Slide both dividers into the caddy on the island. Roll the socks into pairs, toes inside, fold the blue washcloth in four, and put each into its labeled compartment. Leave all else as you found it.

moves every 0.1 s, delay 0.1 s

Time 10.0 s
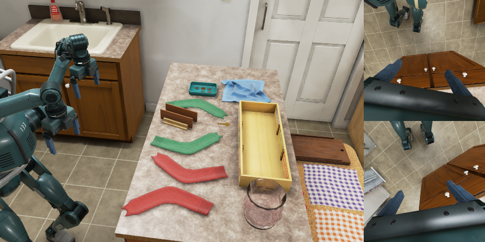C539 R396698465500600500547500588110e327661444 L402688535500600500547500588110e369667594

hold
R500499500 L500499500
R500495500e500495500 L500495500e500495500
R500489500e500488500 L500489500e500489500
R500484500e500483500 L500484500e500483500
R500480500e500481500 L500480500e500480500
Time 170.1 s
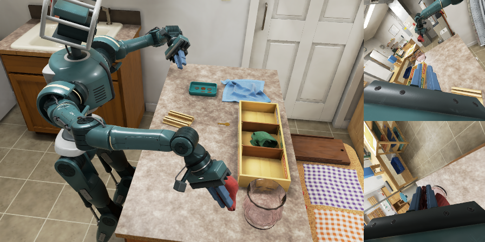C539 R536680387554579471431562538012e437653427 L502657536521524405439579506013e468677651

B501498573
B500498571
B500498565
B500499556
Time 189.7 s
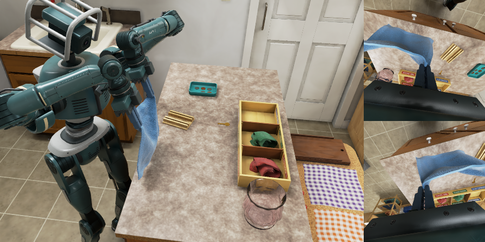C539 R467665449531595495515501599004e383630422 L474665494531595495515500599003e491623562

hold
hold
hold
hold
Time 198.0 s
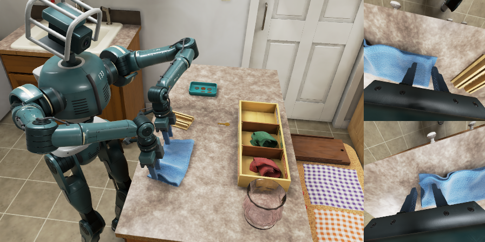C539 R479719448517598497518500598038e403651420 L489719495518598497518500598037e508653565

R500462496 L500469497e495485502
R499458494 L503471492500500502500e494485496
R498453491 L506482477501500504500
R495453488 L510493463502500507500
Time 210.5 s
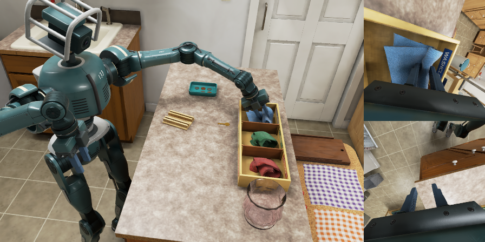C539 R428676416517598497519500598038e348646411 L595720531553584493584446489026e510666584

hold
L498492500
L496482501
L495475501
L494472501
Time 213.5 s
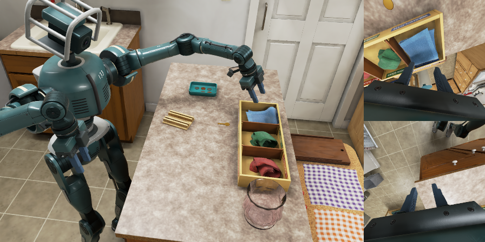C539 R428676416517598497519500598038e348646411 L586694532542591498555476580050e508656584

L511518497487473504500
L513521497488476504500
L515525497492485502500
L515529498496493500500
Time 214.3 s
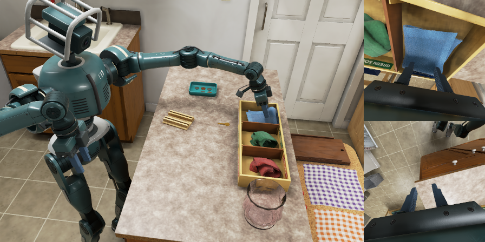C539 R428676416517598497519500598038e348646411 L596714530537593495513500599050e511666572

L501514500
L500514500
L500509501
hold
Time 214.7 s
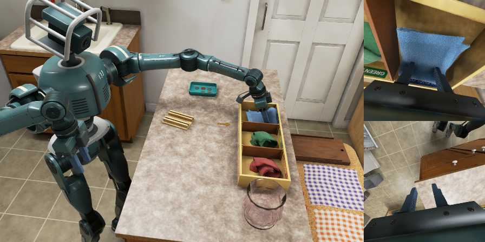C539 R428676416517598497519500598038e348646411 L596721530538593495513500599050e511669571

hold
hold
L495501501
L489501501
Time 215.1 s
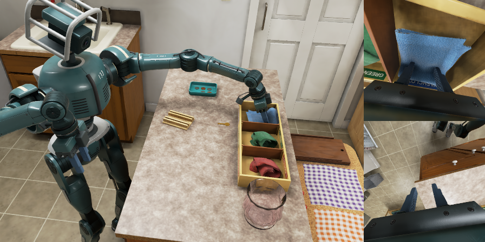C539 R428676416517598497519500598038e348646411 L596721530538592495513500599050e511669571

L487500501
L487500501
L487501502500500501500
L486501502
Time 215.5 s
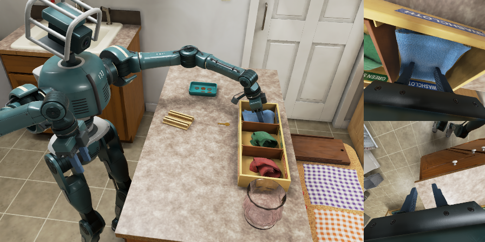C539 R428676416517598497519500598038e348646411 L591721531538592495513500599050e511668578

L487501502
L488501502
L492501501
L497501500
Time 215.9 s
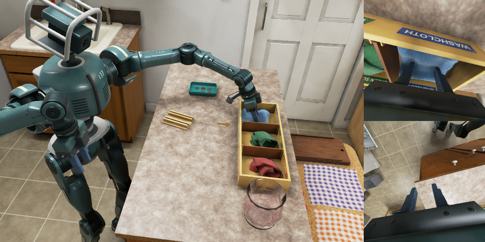C539 R428676416517598497519500598038e348646411 L585721532538593495513500599050e510668585

hold
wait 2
L502497499
L504494499
L508495499
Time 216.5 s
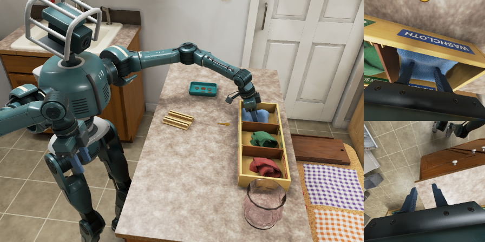C539 R428676416517598497519500598038e348646411 L585721531537593495513500599050e510667585

L511498499
L513500499
L513499498
L514499498
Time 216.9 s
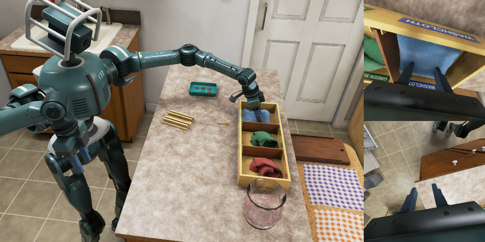C539 R428676416517598497519500598038e348646411 L589720531537593495513500599050e511668580

L513499498
L513500498
L513499499
L511495499
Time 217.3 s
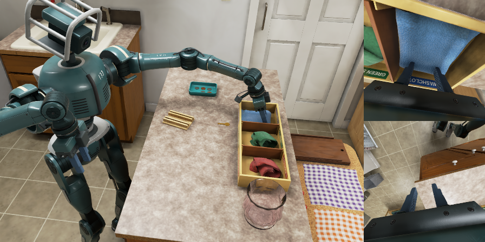C539 R428676416517598497519500598038e348646411 L595720530537593495513500599050e511669572

L508489499
L504480500
L500472500
L497462500
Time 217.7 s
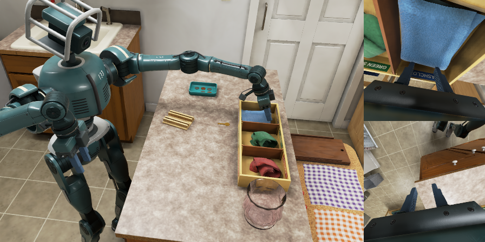C539 R428676416517598497519500598038e348646411 L599715530537593495513500599050e511668565

L494455501e496476500
L493451502
L492451502
L493459501
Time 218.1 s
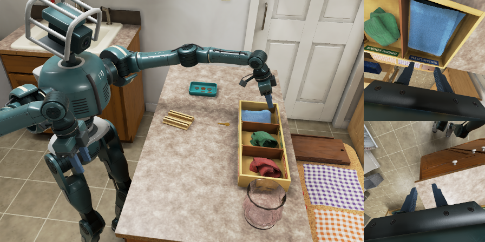C539 R428676416517598497519500598038e349646411 L597697530537593495514500599050e510658564

L495470500
L498484500
hold
hold
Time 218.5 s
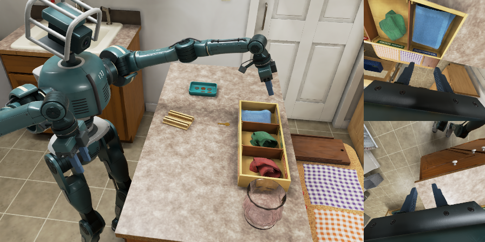C539 R428676416517598497519500598038e348646411 L595683530537593495514500599050e508652561

hold
hold
L499513500
L499528500
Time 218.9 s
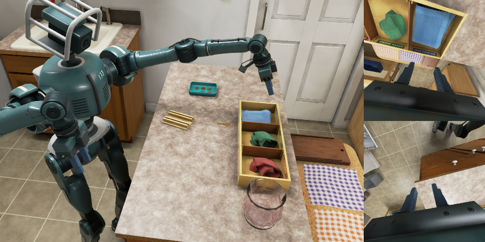C539 R428676416517598497519500598038e348646411 L595683530537593495514500599050e508652560

L499542501
L498550500e505517525
L497553500
L497551500
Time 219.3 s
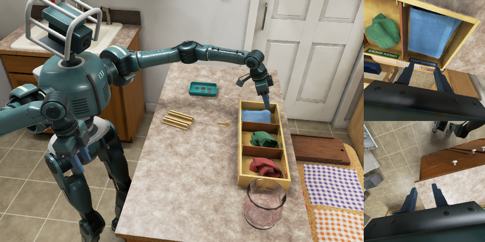C539 R428676416517598497519500598038e348646411 L594702530537593496513499599050e510659571

L498541500
L499529500
L499520500
L499515500
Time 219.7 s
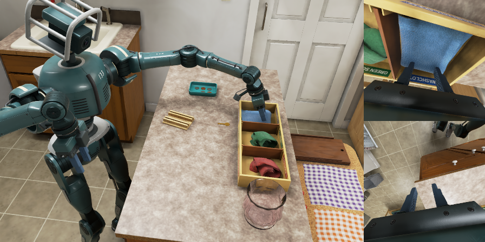C539 R428676416517598497519500598038e348646411 L593718530537593495513500599050e511666576

L496509501
L492503501
L490501502
L489501501
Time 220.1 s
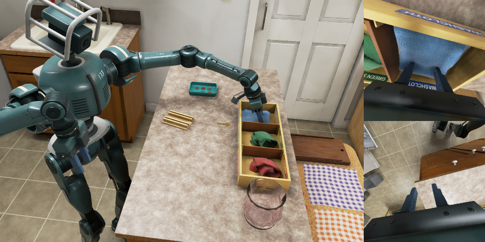C539 R428676416517598497519500598038e348646411 L591721531538593495513500599050e511668579

L490501501
L491500501
L496498501
L503496500
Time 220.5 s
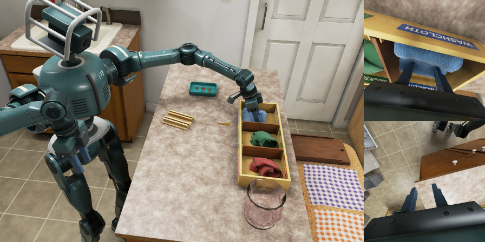C539 R428676416517598497519500598038e348646411 L587721531538593495513500599050e510667583

L509496499
L512498498
L513499498
L512498498
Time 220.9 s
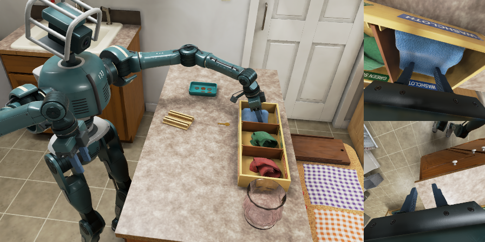C539 R428676416517598497519500598038e348646411 L591720531537593495513500599050e511667580

L509491499
L505483499
L500475500
L495469501500500501500e498483500
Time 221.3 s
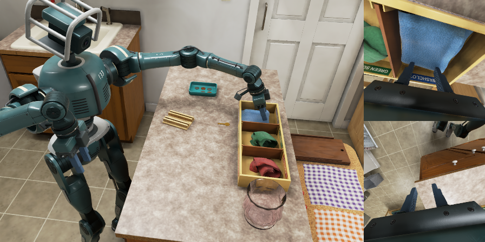C539 R428676416517598497519500598038e348646411 L594715530537593495513500599050e511667575

L489462502500500503500
L484457502501500504500
L481454502501500505500
L481455502501499505500
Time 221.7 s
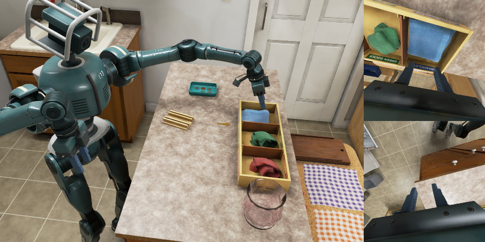C539 R428676416517598497519500598038e349646411 L590701531534594495514500599050e510659575

L484462502500499504500
L488473502500500503500
L494486501
hold
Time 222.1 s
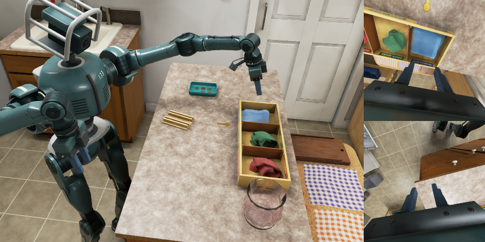C539 R428676416517598497519500598038e349646411 L583683532528596496513500599050e508652575

hold
hold
hold
hold
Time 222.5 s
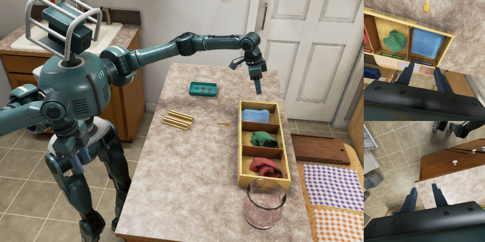C539 R428676416517598497519500598038e349646411 L582683532528596496513500599050e508652575

hold
hold
hold
hold
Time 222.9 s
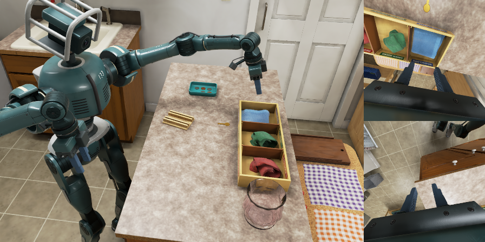C539 R428676416517598497519500598038e349646411 L583683532528596496513500599050e508652575

done
